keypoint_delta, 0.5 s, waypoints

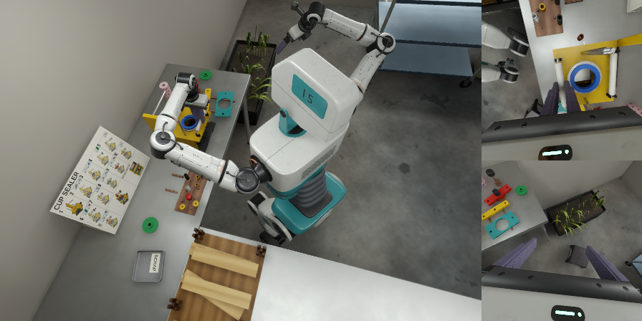R 148 925 1097, -31 87 39, 78 0 62, 128. L -290 1044 765, 0 100 -1, -97 0 26, 15. Base. Camera 1209, -8 89 46, 100 9 0

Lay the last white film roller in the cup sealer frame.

R500500500 L500527499514499496486500504 B500500500
